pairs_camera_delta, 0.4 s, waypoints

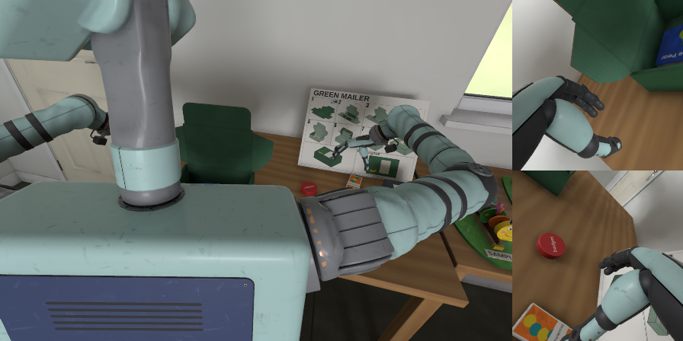R 312 -25 834, -6 80 59, -84 -36 41, 81, tips 13 -16 101, 18 92 103, 4 92 104. L -358 -62 784, 3 72 69, -71 50 -50, 40, tips 13 -13 104, 18 -65 105, 4 -65 105. Base. Camera 1323, 3 -81 -58

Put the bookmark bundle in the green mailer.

R: position x=+38 y=+29 z=+26 rotation rx=-0.3 ry=-2.1 rz=-3.1 thumb thumb_x=+0 thumb_y=+5 thumb_z=+2 index index_x=+0 index_y=-3 index_z=+1 middle middle_x=+0 middle_y=-3 middle_z=+1 | L: position x=+0 y=+0 z=+0 grip=-1 thumb thumb_x=+0 thumb_y=+0 thumb_z=+0 index index_x=+0 index_y=+0 index_z=+0 middle middle_x=+0 middle_y=+0 middle_z=+0 | base forward=+0 left=+0 turn_left=+0.0
